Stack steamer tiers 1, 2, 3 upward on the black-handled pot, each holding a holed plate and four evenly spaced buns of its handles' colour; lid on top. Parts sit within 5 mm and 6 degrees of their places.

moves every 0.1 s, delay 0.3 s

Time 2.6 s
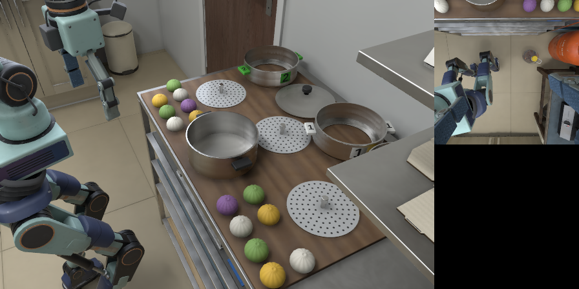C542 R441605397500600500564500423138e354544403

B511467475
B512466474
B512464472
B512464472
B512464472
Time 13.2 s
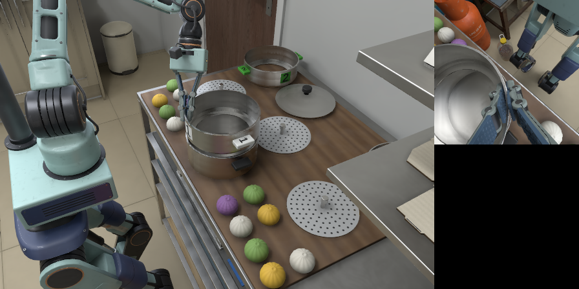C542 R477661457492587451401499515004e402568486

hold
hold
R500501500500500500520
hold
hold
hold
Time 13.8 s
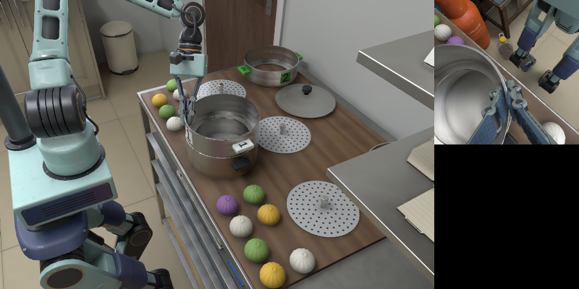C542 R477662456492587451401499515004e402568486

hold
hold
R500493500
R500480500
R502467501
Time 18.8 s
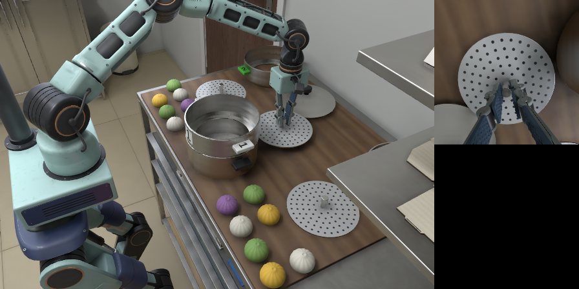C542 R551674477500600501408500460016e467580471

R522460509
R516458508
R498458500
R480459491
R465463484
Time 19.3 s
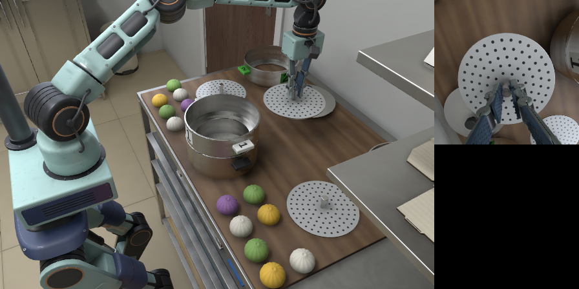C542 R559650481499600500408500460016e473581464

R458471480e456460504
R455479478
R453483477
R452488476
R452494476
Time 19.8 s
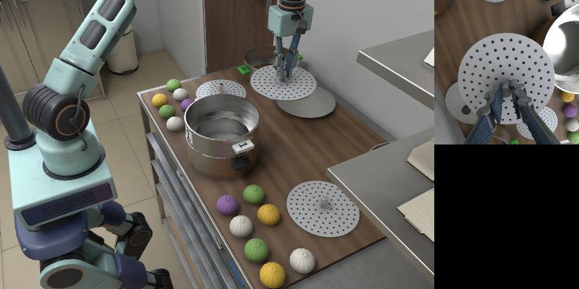C542 R541633472501600502408501460016e453560464

R451501476
R453508476e460477478
R457520478
R462532482
R475542487
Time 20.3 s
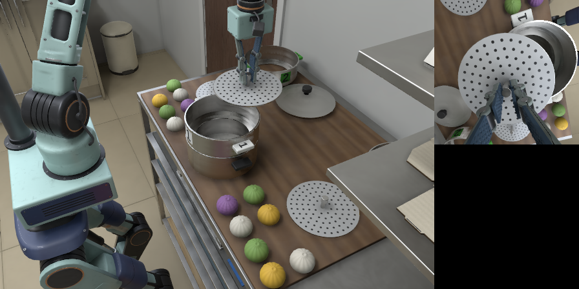C542 R515631459501600501408501460016e429543453

R486549493
R494551497
R498546499
R500534500
R500522500
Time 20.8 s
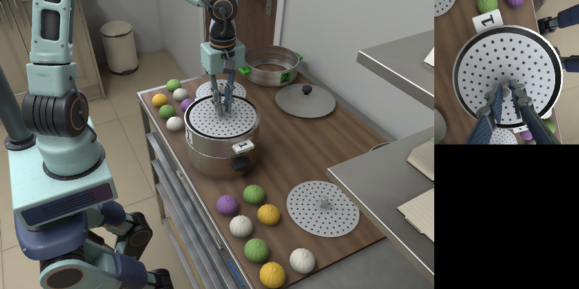C542 R503655453499600501408500460016e426542452

R500510500
hold
hold
R500501500500500500520
hold
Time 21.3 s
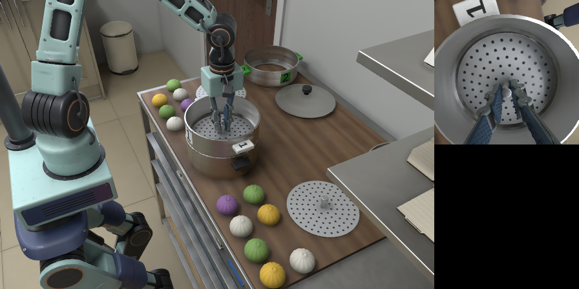C542 R503665453500600500408500460016e431545457

hold
hold
hold
hold
R501492500
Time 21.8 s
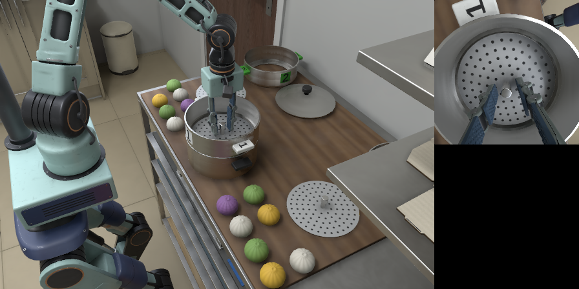C542 R503665453500600500408500460036e431545457

R501478498
R505467490e490491488
R511464477
R517470465
R522478456
R524488452499497500500
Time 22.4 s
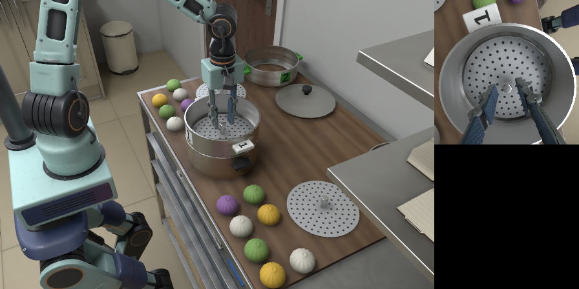C542 R505653449500600501408500460036e428542452

R524496452498492499500
R524500451498489498500
R524504451498487498500
R524508451498486498534e530509492
R524510453498485497500e530510490
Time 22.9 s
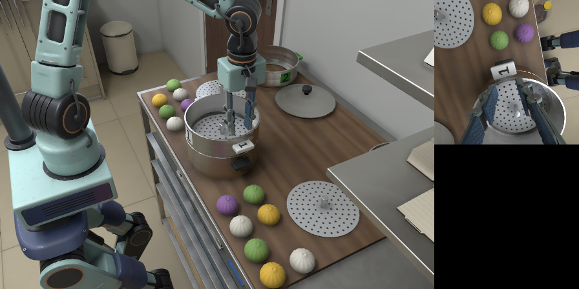C542 R516647426500600500412500453036e439542445

R524513453498484497500
R523514453498483497500
R523516453497483497500
R522518454497484497500
R522521454498484497500
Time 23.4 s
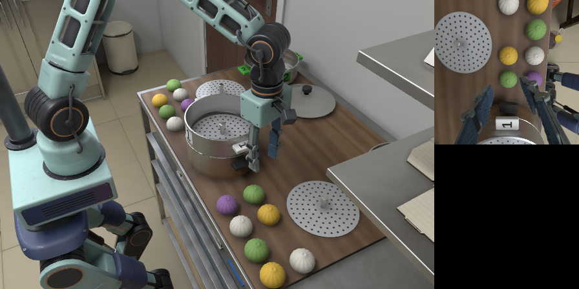C542 R529652400504600498428502430066e456548437

R522523455498484497500
R520525456498485497500e528520475
R519528459498486497500
R516530466498488497500
R511528478498492498500
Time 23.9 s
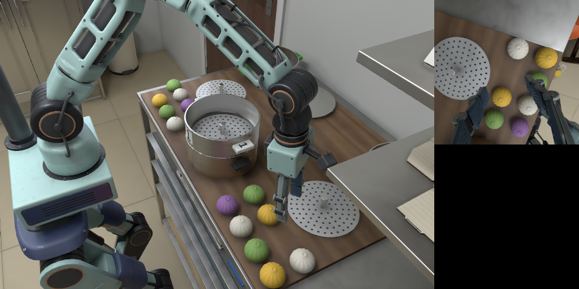C542 R541663375510599496453501412070e472557423

R506520489499496499500
R502509497
hold
hold
hold
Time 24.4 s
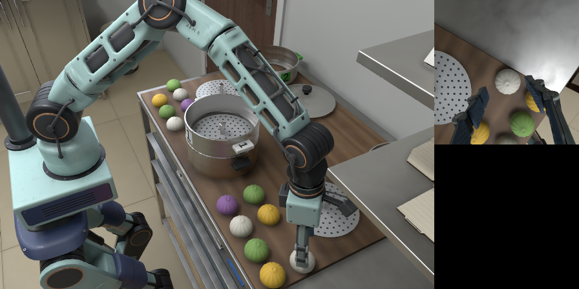C542 R547677361512599496467501406070e480565415

hold
R500506501
R500512501
R500520500
R499524500
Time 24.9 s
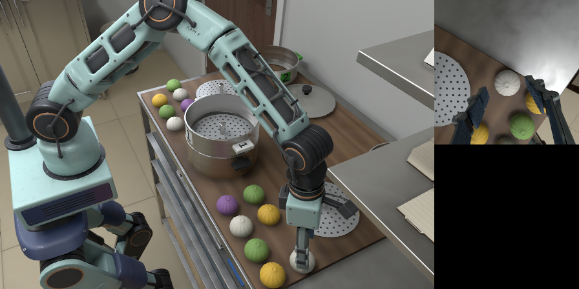C542 R547677361513599496467500406070e480565415

R499522500
R500515500
R500507500
hold
R500500500
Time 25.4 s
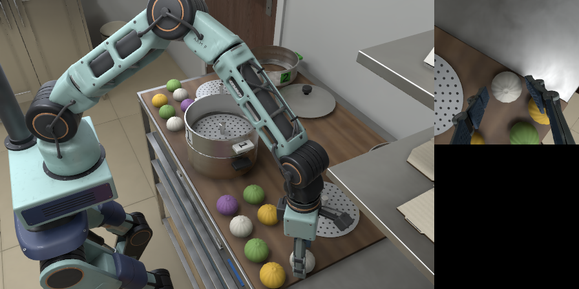C542 R547687362513599496467500406070e484569413

R500500500500500500483
hold
hold
hold
R500498500
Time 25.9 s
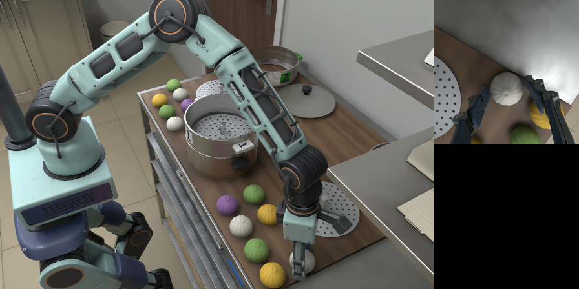C542 R547689362513599496467500406060e484570413

R500486500
R500472500
R500458500
R500453501
R500458500e487485507
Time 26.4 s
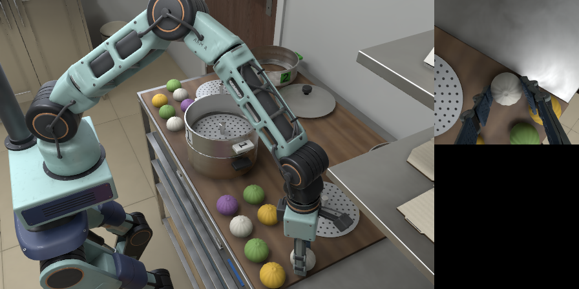C542 R547682362513599496467500406054e482567414

R500468500500500500500
R500484500
R500495500
hold
hold
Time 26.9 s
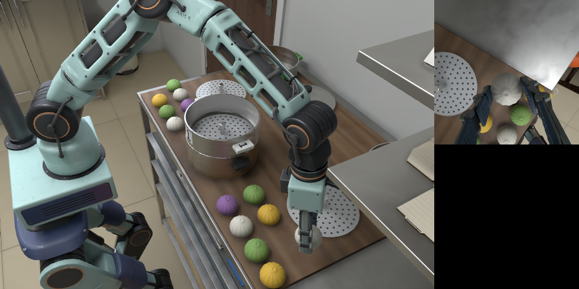C542 R546664362513599496467500406053e476559416

R497488507
R494476516
R489471530
R484475541
R482479548
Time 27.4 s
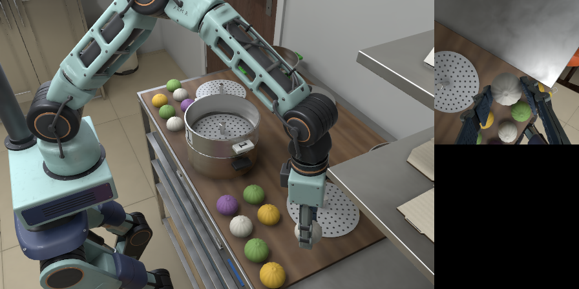C542 R545658365513599496467501406053e472556418

R481482549
R482485550e467484520
R481487550e467486518
R481489551
R481489551
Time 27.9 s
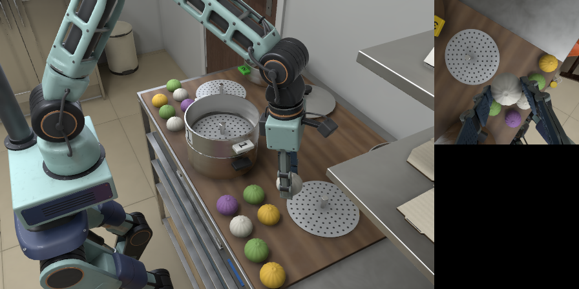C542 R536647390514599496467500406053e454545430

R481491551
R481493552
R481495552
R482498552
R482503552
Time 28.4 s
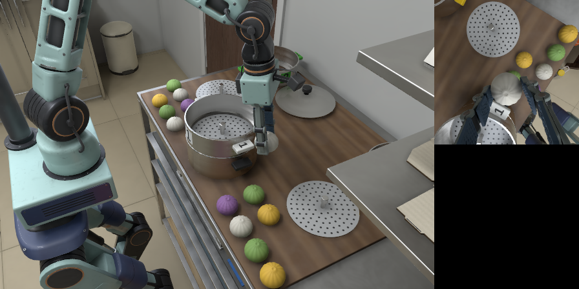C542 R526642418514599496467500406053e437538434

R483511551e489501512
R487524542e498505520
R491537531
R495546517
R498546506
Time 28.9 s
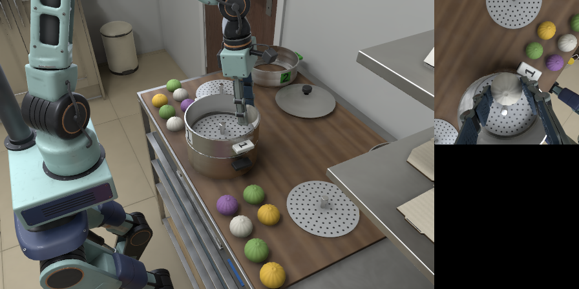C542 R517646445513599495467500406053e430538439

R500535501
R501521499
R500509499
R500503500
hold
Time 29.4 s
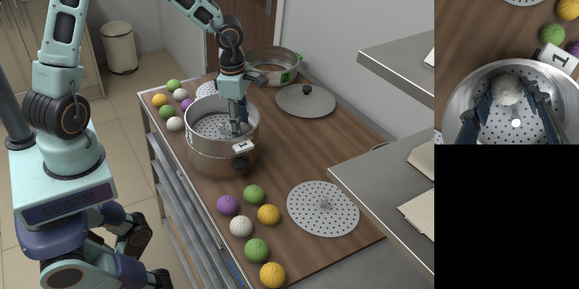C542 R515666449513599495467500406053e437543449

hold
R500500500500500500515
hold
hold
hold
R500498500
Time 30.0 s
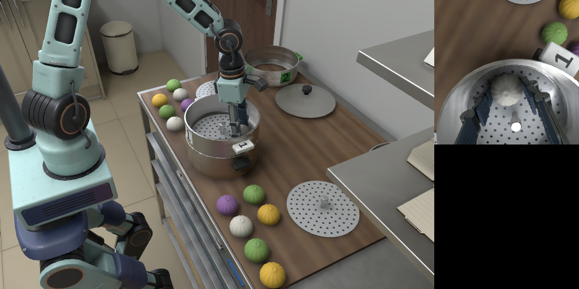C542 R515667449513599496467500406059e438543449

R499487501
R496474503
R486466511
R475466519500500501500
R467470525500500503500
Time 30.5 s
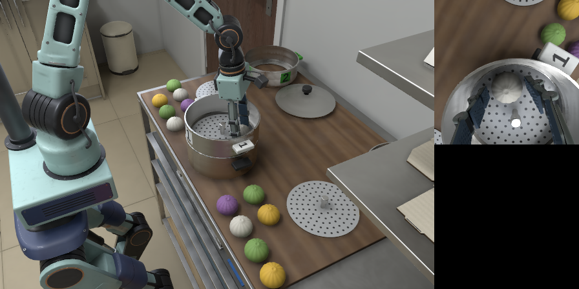C542 R515662450513599496467500406069e434541447

R463476528501500503500
R460483529501500503500
R458489529501500504500
R458496531501500504500
R458503530501500504500
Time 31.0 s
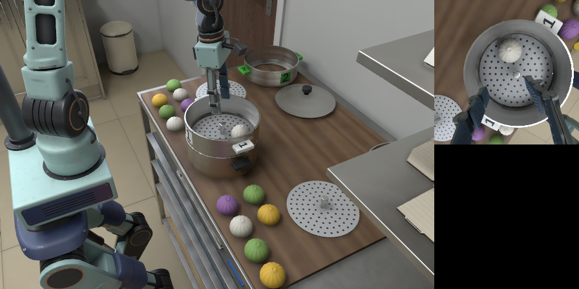C542 R497647463510599497467500405069e420534433

R458512530501500504500
R462520527501500504500
R467530525501500503500
R472538521501500503500e494507532
R479543517502500503500e496511538
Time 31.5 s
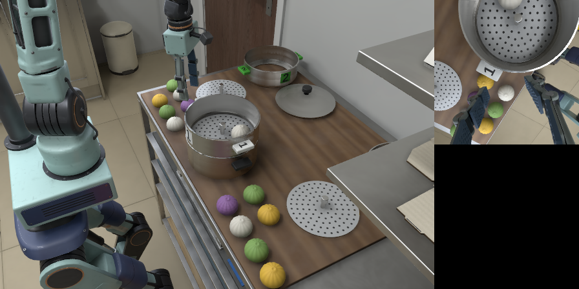C542 R475650479504600498467500405069e417534431

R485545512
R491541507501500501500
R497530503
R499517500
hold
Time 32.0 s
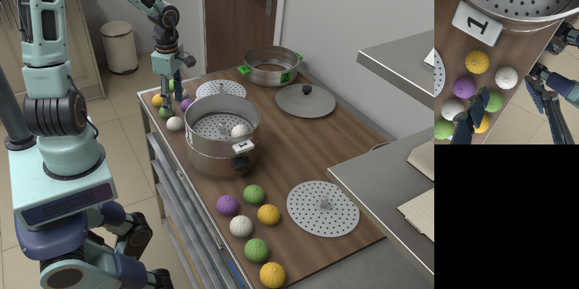C542 R464674487500600499467499406069e416540450

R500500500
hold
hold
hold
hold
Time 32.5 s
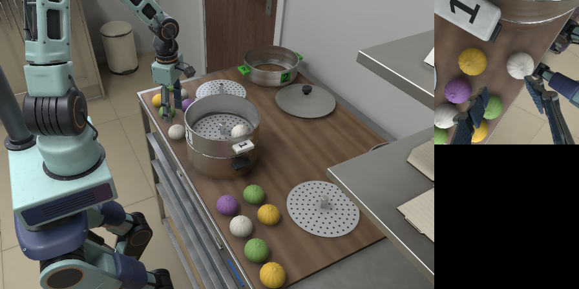C542 R464677487500600500467500406069e417541453

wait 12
R502497490
R504498479
R506512475
R505527478
R504530487
R501525494
